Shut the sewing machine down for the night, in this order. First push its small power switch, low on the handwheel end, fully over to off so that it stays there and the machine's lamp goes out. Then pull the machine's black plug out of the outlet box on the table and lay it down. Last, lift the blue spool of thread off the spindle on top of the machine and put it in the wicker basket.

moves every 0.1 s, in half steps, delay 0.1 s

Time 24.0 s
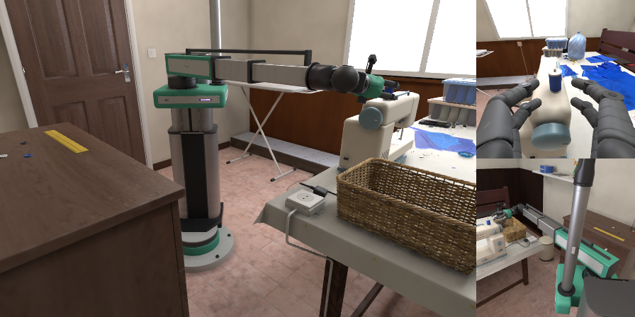C521 R619537496574523563565500424049t518467647i518533646m482533647r482468646e557523476

R526508524496500503500t500505499i500493499m500493499r500506499
R537510533496500503500t500503500i500497501m500497500r500503501
R539508534496500503500t500504499i500496500m500495499r500504500
R533506529t500508498i500490498m500490498r500510498
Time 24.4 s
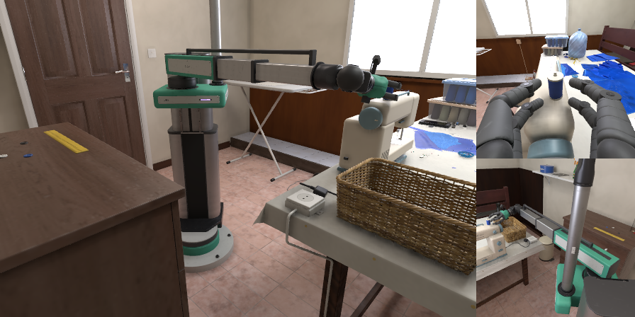C521 R625539502573526563565500424042t518471646i518529646m482529646r482471646e562523481

R520504518499500502500t500499500i500500501m500500501r500500501
R509502509t500497501i500502501m500503501r500497501
Ri500505501r500495501
hold
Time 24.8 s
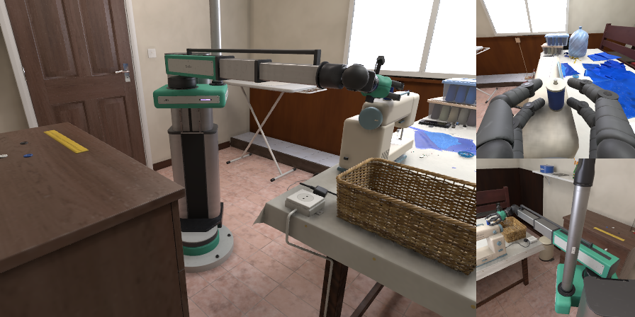C521 R629540505573527563565500424040t518472646i518527647m482527647r482472647e567523485

Rt500504500i500495500m500496500r500505500
Rt500505500i500495500r500505500
Rt500505500i500495500m500495500r500505500
Rt500505500i500495500m500495500r500505500
Rt500505500i500495500m500495500r500505500
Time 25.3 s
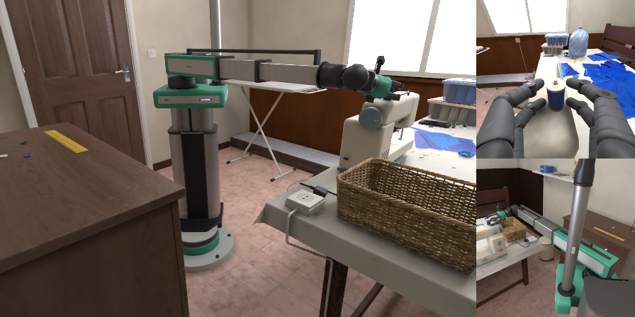C521 R629540505573527563565500424032t518476647i518524647m482524647r482476647e567523485

Rt500505500i500495500m500495500r500505500
Rt500505500i500495500m500499500r500501500
Rt500502499i500497499m500497499r500503499
Rt500506498i500490497m500490497r500510497
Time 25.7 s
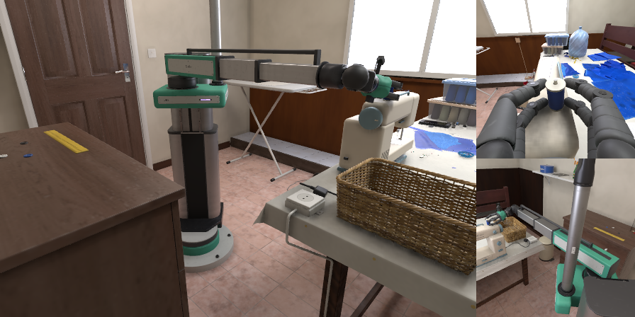C521 R629540505573527563565500424024t518480647i518520647m482522647r482479647e567523485

Rt500510496i500484494m500484494r500516494
Rt500511495i500483493m500482493r500518493
Rt500511496m500483494
Rr500517494
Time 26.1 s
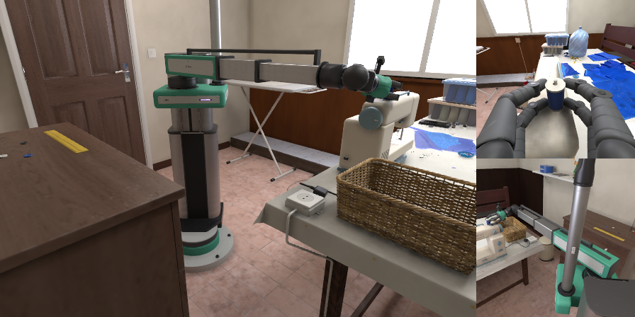C521 R629540505573527563565500424021t518481646i518518646m482520646r482480646e567523485

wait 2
R500496500
R500482500e497484501
R498464499e497466501
R497452501e497458501
